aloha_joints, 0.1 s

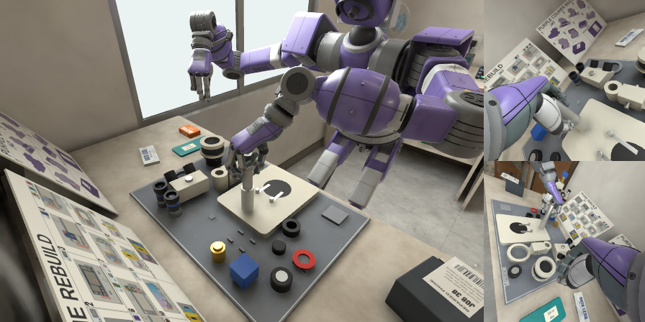R joints 63 67 2 117 91 -93 -7, 446 -310 218, 0 0 -100, 76 65 0, 4, tips 15 37 125, 24 56 125, 6 57 125, -10 40 66. L joints 118 30 -82 102 61 -71 47, 570 1 147, 0 0 -100, -89 46 0, 28, tips 16 -25 124, 23 -68 125, 6 -69 125, -10 -41 62. Torso joints 341. Base. Camera 932 361 514, -58 -60 -55, -72 69 -1
[2.065, 0.522, -1.423, 1.777, 1.073, -1.235, 0.823, 0.29, 0.016, -0.025, 0.124, 0.023, -0.068, 0.125, 0.006, -0.069, 0.125, -0.010, -0.041, 0.062, 1.098, 1.165, 0.034, 2.038, 1.581, -1.615, -0.124, 0.04, 0.015, 0.037, 0.125, 0.024, 0.056, 0.125, 0.006, 0.057, 0.125, -0.010, 0.040, 0.066, 0.341, 0.000, 0.000, 0.000]

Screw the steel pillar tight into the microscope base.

[2.078, 0.402, -1.441, 1.771, 0.909, -1.548, 1.347, 0.30, 0.015, -0.025, 0.125, 0.023, -0.069, 0.126, 0.006, -0.070, 0.126, -0.010, -0.040, 0.066, 1.098, 1.165, 0.034, 2.038, 1.580, -1.614, -0.125, 0.05, 0.015, 0.037, 0.124, 0.024, 0.056, 0.125, 0.006, 0.057, 0.125, -0.010, 0.040, 0.066, 0.341, 0.000, 0.000, 0.000]
